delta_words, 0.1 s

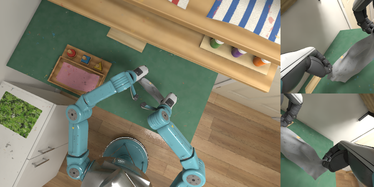R 138 854 54, 0 100 -1, 71 0 71, 0, tips 16 41 122, 22 55 125, 4 55 124. L 9 853 184, 0 100 0, -70 0 -71, 0, tips 15 -43 123, 21 -51 125, 4 -52 126. Base. Camera 1932, 0 99 11, 100 0 0

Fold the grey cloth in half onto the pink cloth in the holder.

R left 32 up 10 away 8 ccw 1t501512495i499489496m500496498 L left 34 up 10 away 7 tipaway 0t502487495i499510495m501506497 B500500500
